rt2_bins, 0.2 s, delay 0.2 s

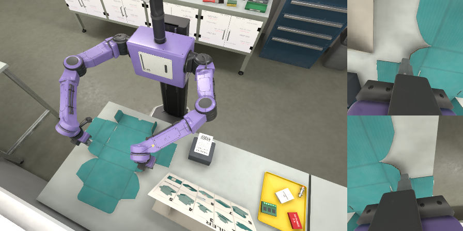R 623 -212 57, 0 -1 -100, 4 -100 1, 0. L 610 156 57, 0 1 -100, 4 -100 -1, 0. Base. Camera 774 388 958, -47 -21 -86, -38 93 -2

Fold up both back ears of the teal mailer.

0 127 143 133 128 128 128 255 129 113 134 128 128 128 255 128 128 128
